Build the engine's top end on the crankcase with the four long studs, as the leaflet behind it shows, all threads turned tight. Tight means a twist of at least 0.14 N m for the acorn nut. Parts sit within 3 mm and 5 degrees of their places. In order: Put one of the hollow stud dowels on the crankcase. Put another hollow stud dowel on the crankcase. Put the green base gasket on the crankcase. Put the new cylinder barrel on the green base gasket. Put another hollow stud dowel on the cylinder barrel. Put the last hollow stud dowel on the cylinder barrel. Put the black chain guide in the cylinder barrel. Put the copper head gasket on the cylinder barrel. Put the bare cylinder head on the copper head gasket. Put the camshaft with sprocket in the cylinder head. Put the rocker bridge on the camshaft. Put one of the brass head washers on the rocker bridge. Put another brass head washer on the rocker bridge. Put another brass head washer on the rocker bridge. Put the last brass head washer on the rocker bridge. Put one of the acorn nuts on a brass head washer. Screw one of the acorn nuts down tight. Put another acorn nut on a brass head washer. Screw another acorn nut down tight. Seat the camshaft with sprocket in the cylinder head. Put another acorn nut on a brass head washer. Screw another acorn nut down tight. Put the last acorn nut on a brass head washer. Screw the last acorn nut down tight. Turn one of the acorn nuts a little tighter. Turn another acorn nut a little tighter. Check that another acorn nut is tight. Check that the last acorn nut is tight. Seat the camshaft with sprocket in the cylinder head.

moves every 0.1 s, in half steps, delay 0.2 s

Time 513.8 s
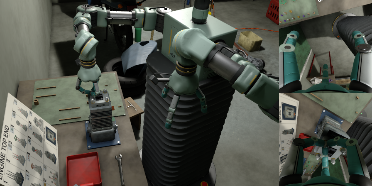C540 R453686473500600500599500512008t500489632i510507632m489505632e444629543 L536647410500600500449500586142t500582647i571459647m429459647e595610380

R500496502500534502500
R502498502500492500500
hold
hold
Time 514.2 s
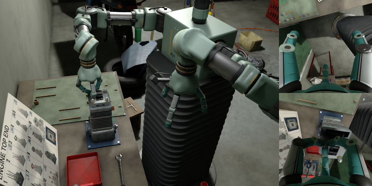C540 R453686473500600500599500486008t500489632i510507632m489506632e443630543 L536647410500600500448500586142t500582647i571459647m429459647e595610380

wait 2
R502496502t500516487i479485478m523489479
Rt500504497i494496496m507497496
R502494502t500499500i501500500m499500500
R502492502t500497500i502501500m498501500
R502480502t500496500i503502500m497502500
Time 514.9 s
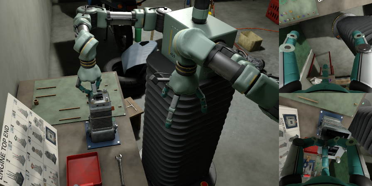C540 R453686473500600500600500495008t500489632i509507632m489505632e443630543 L536647410500600500449500586142t500582647i571459647m429459647e595610380

R502468502500496500500t500495499i504502499m496503499
R503460493500474500500t500496500i505502499m497503500
R506460479498448500500i503501500
R510470471498416500500t500499501
